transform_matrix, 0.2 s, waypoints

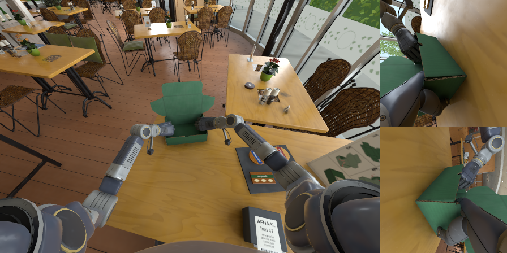R 594 -108 37, 64 6 -77, -9 100 0, 24, tips 15 31 123, 21 73 125, 4 68 126, -13 65 122, -27 67 109. L 576 114 22, 60 14 -78, -13 99 8, 3, tips 15 -37 123, 18 -55 123, 5 -55 125, -12 -55 120, -28 -54 109. Base. Head -3 52. Camera 105 -4 658, 62 -3 -78, -5 -100 0
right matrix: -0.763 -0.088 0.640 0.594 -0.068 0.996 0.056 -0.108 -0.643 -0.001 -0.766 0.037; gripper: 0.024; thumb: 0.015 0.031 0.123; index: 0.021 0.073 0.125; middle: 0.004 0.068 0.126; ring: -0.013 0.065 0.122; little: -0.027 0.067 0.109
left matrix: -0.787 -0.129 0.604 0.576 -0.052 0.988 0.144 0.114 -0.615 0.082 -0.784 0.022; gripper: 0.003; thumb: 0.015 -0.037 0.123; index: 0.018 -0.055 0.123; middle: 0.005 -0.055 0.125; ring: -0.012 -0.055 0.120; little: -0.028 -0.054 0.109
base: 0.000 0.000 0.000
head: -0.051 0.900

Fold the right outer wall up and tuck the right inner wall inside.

right matrix: -0.765 -0.085 0.639 0.596 -0.068 0.996 0.052 -0.111 -0.641 -0.003 -0.768 0.034; gripper: 0.007; thumb: 0.017 0.041 0.121; index: 0.020 0.063 0.124; middle: 0.004 0.060 0.124; ring: -0.013 0.064 0.122; little: -0.027 0.065 0.109
left matrix: -0.766 -0.123 0.630 0.576 -0.046 0.989 0.138 0.113 -0.641 0.077 -0.764 0.009; gripper: 0.000; thumb: 0.021 -0.075 0.101; index: 0.019 -0.039 0.115; middle: 0.005 -0.041 0.118; ring: -0.012 -0.053 0.119; little: -0.027 -0.052 0.109
head: -0.049 0.899
